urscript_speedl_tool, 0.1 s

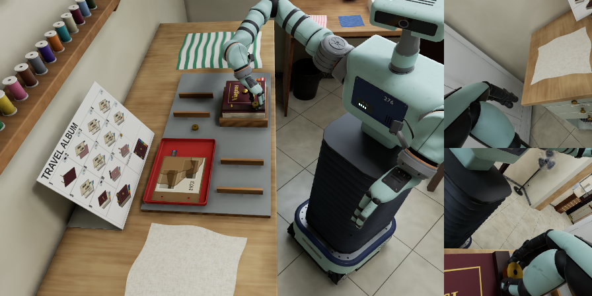R 62 785 901, 0 100 0, 61 0 -79, 18, tips 13 24 104, 20 53 105, 5 55 105. L 263 593 337, 0 100 0, 83 0 56, 81, tips 13 10 103, 18 -89 104, 3 -90 105. Base. Camera 1798, -6 75 66, 100 8 0

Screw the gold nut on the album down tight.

speedl(in_tool([-0.004, 0.000, 0.002, -0.02, 0.01, 2.06]), a=5) # right
rq_move(247) # right
set_thumb([0.000, 0.000, 0.000]) # right
set_index([0.000, 0.000, 0.000]) # right
set_middle([0.000, 0.000, 0.000]) # right
speedl(in_tool([0.000, 0.000, 0.000, 0.00, 0.00, 0.00]), a=5) # left
rq_move(0) # left
set_thumb([0.000, 0.000, 0.000]) # left
set_index([0.000, 0.000, 0.000]) # left
set_middle([0.000, 0.000, 0.000]) # left
set_base([0.000, 0.000, 0.00])
